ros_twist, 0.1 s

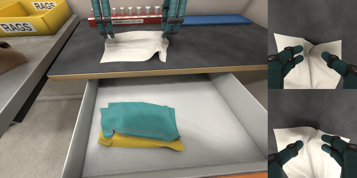R 511 -139 892, -1 -1 -100, -100 0 1, 36, tips 0 -28 145, 12 26 147, -12 26 146. L 519 55 894, -1 -1 -100, 100 1 -1, 36, tips 0 27 145, 12 -26 146, -12 -26 147. Base. Head -4 56. Camera 179 -5 1029, 56 -4 -83, -7 -100 0

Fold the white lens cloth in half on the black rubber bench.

right_twist: {linear: {x: 0.006, y: 0.014, z: -0.014}, angular: {x: 0.00, y: 0.00, z: 0.00}}
right_gripper: {position: 0.033}
right_thumb: {thumb_x: 0.000, thumb_y: 0.043, thumb_z: -0.009}
right_index: {index_x: 0.000, index_y: -0.034, index_z: -0.010}
right_middle: {middle_x: 0.000, middle_y: -0.026, middle_z: -0.005}
left_twist: {linear: {x: -0.011, y: -0.009, z: -0.014}, angular: {x: 0.00, y: 0.00, z: 0.00}}
left_gripper: {position: 0.034}
left_thumb: {thumb_x: 0.000, thumb_y: -0.029, thumb_z: -0.005}
left_index: {index_x: 0.000, index_y: 0.026, index_z: -0.005}
left_middle: {middle_x: 0.000, middle_y: 0.036, middle_z: -0.010}
cmd_vel: {linear: {x: 0.000, y: 0.000}, angular: {z: 0.00}}
head: {pan: 0.00, tilt: 0.00}
